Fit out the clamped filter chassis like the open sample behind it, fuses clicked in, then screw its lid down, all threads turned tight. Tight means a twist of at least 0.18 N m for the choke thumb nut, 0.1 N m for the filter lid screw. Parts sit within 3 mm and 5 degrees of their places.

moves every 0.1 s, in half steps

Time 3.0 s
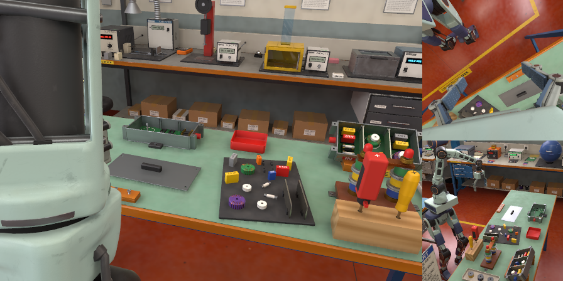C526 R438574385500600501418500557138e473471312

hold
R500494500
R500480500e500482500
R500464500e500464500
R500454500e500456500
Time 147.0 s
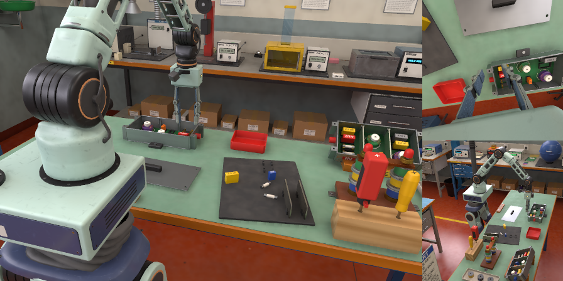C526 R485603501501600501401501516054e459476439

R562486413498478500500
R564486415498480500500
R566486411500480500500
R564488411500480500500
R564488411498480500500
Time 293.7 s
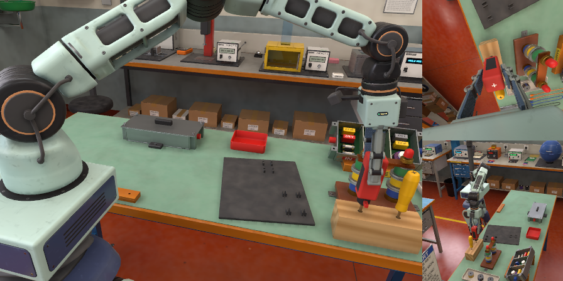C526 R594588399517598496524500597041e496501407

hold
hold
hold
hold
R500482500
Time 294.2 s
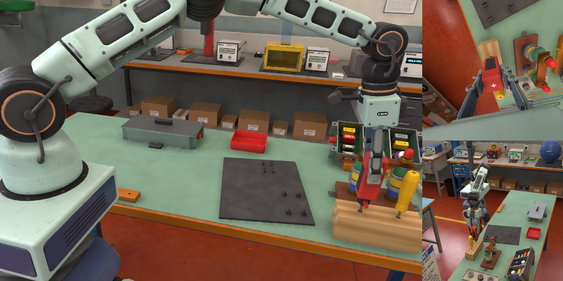C526 R594588399517598496524500597041e496501407

R500460500
R500426500
R500402500
R494392506500498500500
R483402517500492502500
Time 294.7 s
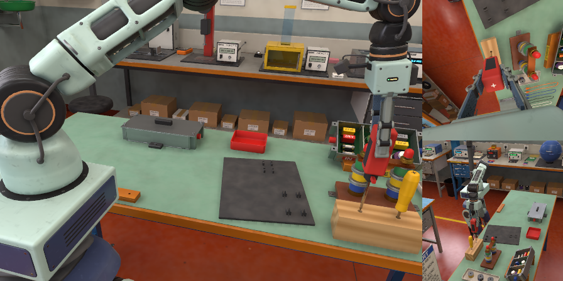C526 R594572400517598496524500597041e494495405

R468420536500484502500
R451436553498474502500e455458522
R433464568498468504500
R426484574498464504500
R424496576498462504500
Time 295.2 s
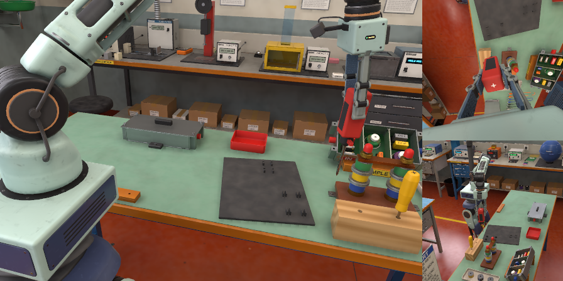C526 R580555414515599499499501600041e481484409

R420496580500460504500
R420496580500462504500
R422496578500462504500
R424496578500462504500
R422496578500462504500
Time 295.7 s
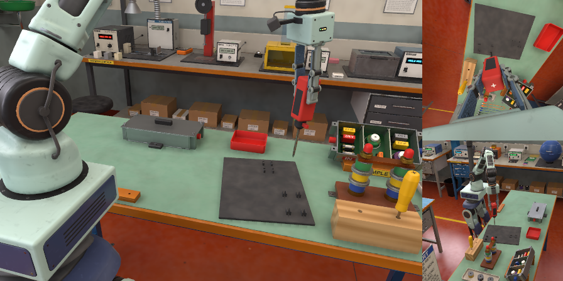C526 R560555434513599503466501594041e465474412

R420496580500460504500
R420496580500460502500
R422496578502460502500
R422496578502460502500e464490508
R422496578502462502500
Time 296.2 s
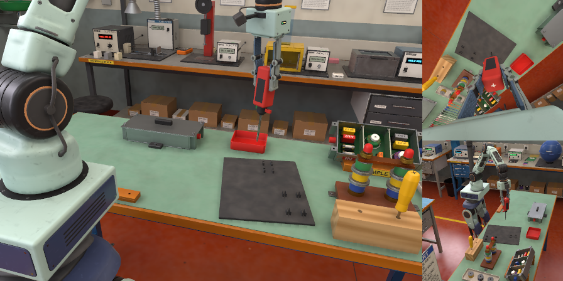C526 R537555458509599508431500573041e454469413

R422496578502462502500
R422496578502460502500
R422498578502462500500
R420498580504462500500
R422496578504462500500
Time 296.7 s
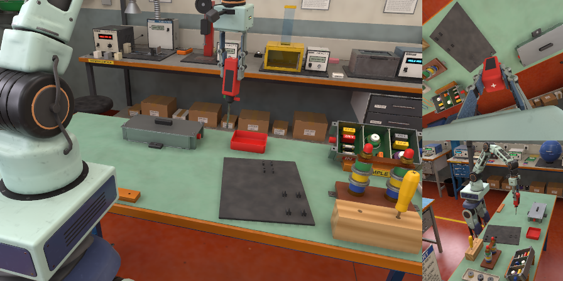C526 R516554480505599512410499543041e447468415

R424494576504462500500
R424498578504460500500
R426504576506462498500
R430514570506466498500
R439534559504470500500
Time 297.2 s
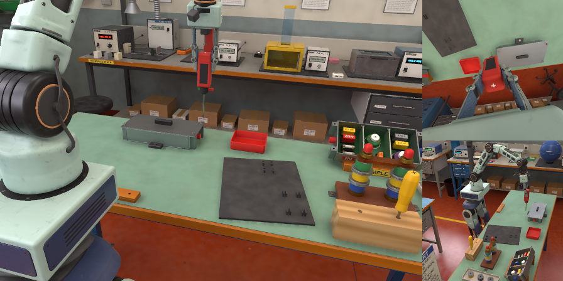C526 R496556501501599516400500509041e443470420

R454554546502478500500
R474562529502486500500
R487552513
R494536502502498500500
R498520498
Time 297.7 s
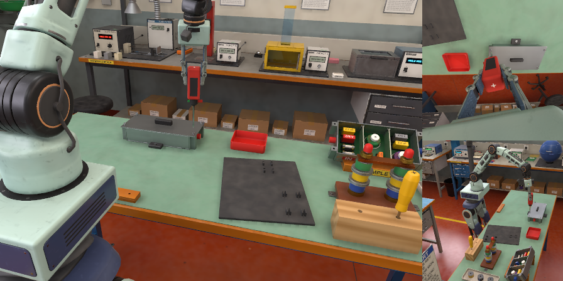C526 R489570508500598518400500497041e443474426

R500508498
hold
hold
hold
R502502498500500498500
R502504496
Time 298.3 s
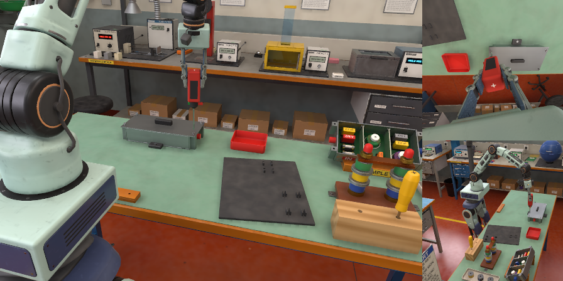C526 R489572508501598518400501497041e443474426

R500504496
R500502496
R500506498
R500510500
R500516500
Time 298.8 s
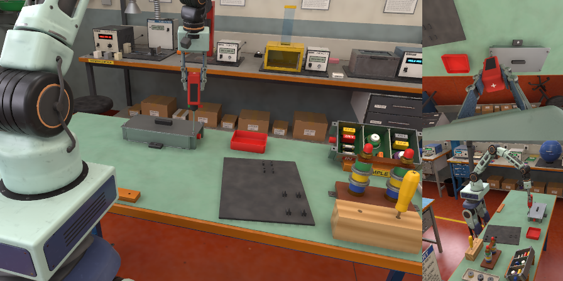C526 R489573507501598518400501497041e443474426

R500518498
R500524498
R500530500
R500532502498498498500
hold
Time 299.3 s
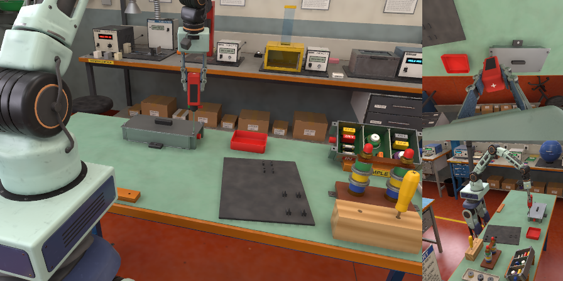C526 R489574507501598518400501496041e444474427

hold
hold
hold
hold
hold
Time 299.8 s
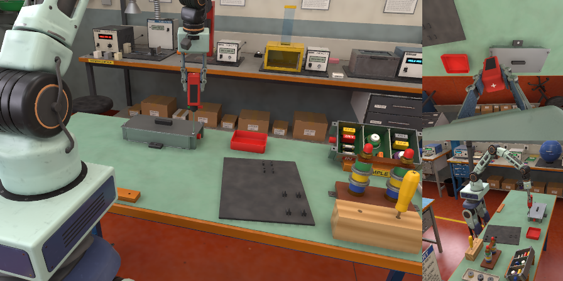C526 R489574507501598518400501496041e444475427

hold
hold
hold
hold
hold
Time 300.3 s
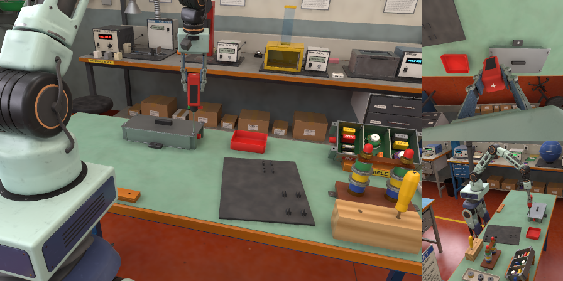C526 R489575507501598518400501496041e444475427

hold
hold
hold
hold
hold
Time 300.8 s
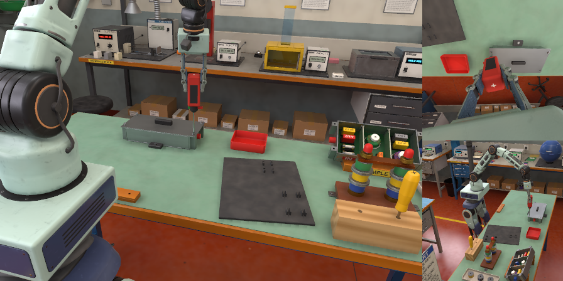C526 R489575507501598518400501496041e444475427

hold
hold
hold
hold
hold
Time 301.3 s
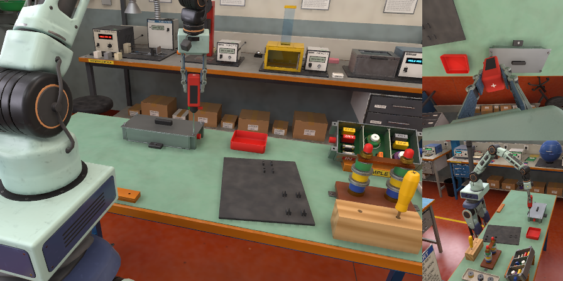C526 R489575507501598518400501496041e444475427

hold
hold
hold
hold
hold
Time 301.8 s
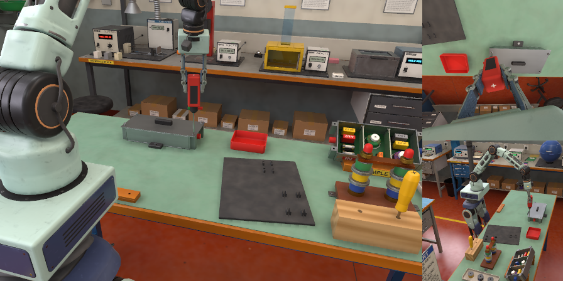C526 R489575507501598518400502494041e444475427

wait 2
R502508500
R502496500
R502494500500502500500
R502494500500500500500
hold
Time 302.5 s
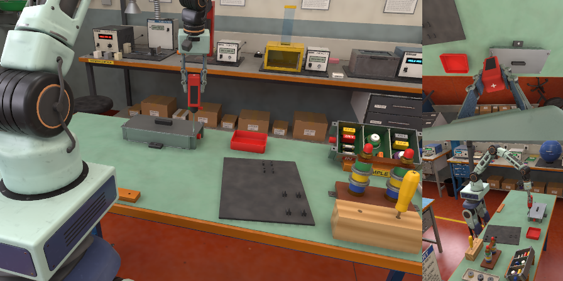C526 R489575507500598518400501495041e444475426

R500494498
R500494498
hold
R500492500
R500478500
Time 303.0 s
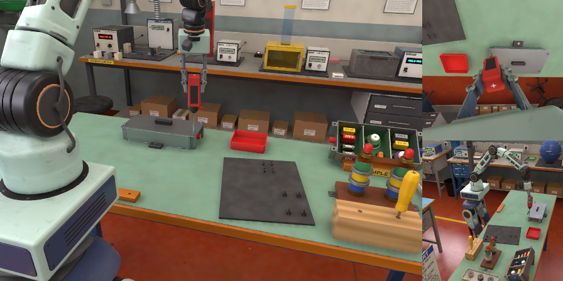C526 R489575507500598517400501494041e444474426

R496460500
R482438503
R462446506e474486491
R439462515
R419478520
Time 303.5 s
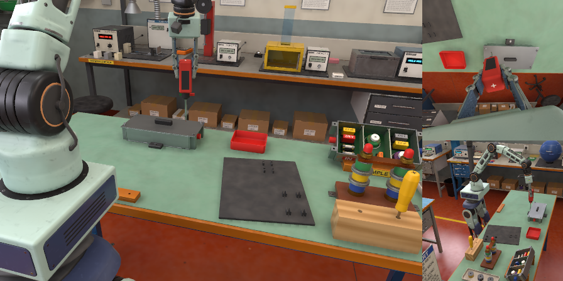C526 R479563510500598518400501495041e439471424

R405488523
R397492523498502500500
R395494526
R395494528
R395492526
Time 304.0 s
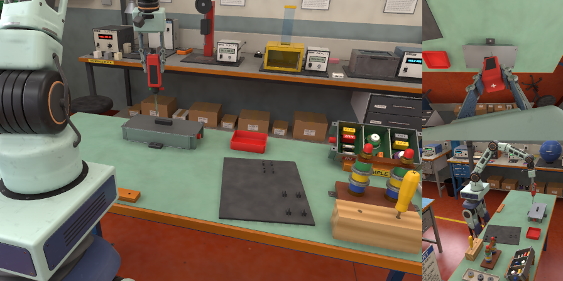C526 R451561517501599517400502496041e428470424

R397492523500502502500
R399492525
R407496523
R419510520
R431522516
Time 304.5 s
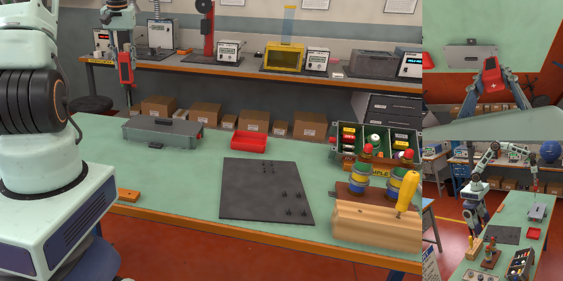C526 R426562523501599516400501497041e419472426

R456536510
R478542505
R492534502
R498520500
R500508498502502500500
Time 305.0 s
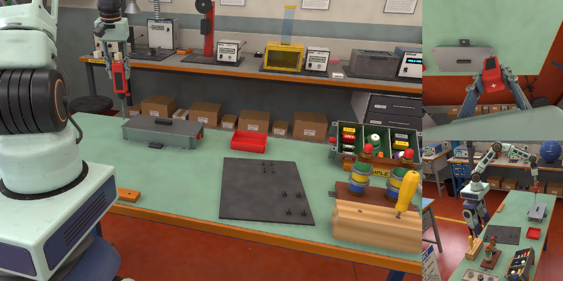C526 R422571525500599517400501497041e416475429

hold
R502496500500500500500
hold
R500498500
hold
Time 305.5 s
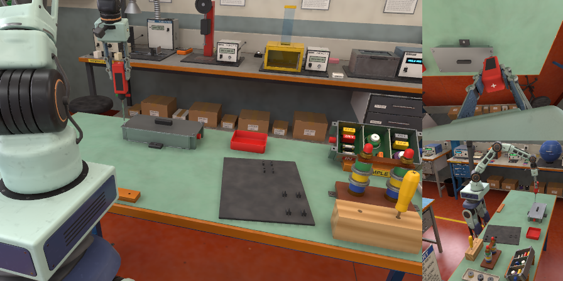C526 R422571525500599517400501497041e416475429

hold
hold
hold
R500496498
hold
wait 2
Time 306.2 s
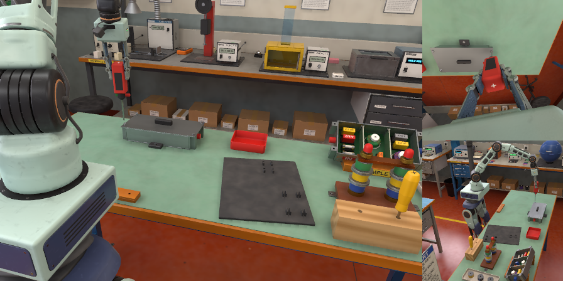C526 R421571524500599517400501497041e416475429

R500502502
R500506502
R500510502
R500512500
R500516498
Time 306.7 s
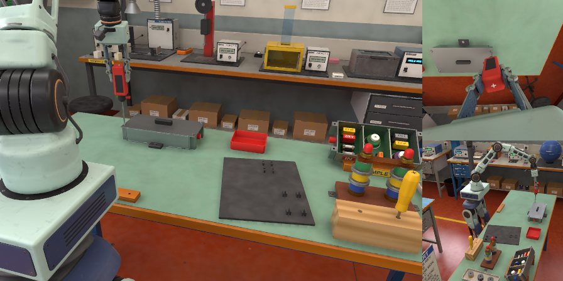C526 R422573525500599517400501497041e416475430

R500522498
R500526498
R500534500
hold
hold
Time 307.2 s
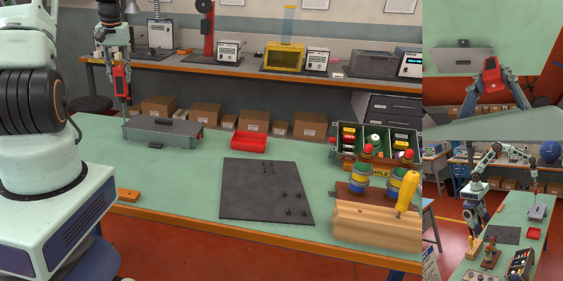C526 R422574525500598518400501497041e416476431

R498534500
hold
hold
hold
hold
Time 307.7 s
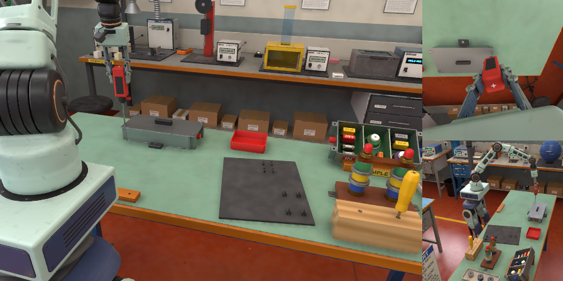C526 R422574525500598518400501497041e416476431

hold
hold
hold
hold
hold
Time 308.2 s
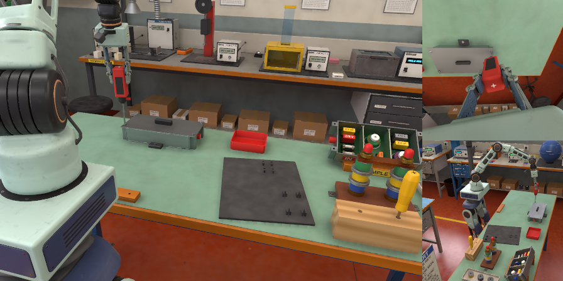C526 R422575525500598518400501497041e416476431

hold
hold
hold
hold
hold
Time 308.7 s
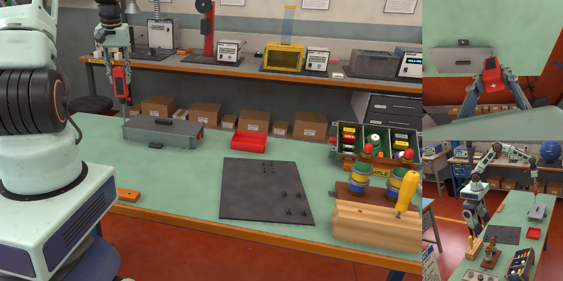C526 R422575525500598518400501497041e416476431

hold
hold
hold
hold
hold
